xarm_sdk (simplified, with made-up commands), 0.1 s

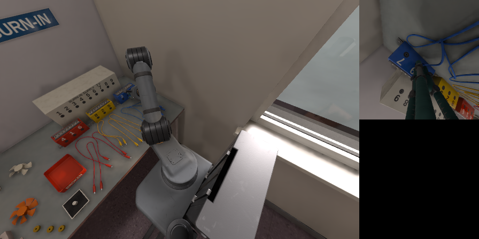R 691 -247 48, 80 -2 -60, -60 2 -80, 14. Base. Camera -18 110 725, 33 -47 -82, -82 -58 0
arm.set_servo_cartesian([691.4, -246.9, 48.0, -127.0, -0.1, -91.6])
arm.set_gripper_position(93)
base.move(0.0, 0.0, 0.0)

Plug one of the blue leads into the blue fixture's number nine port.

arm.set_servo_cartesian([696.4, -247.0, 49.0, -126.7, -0.2, -91.6])
arm.set_gripper_position(3)
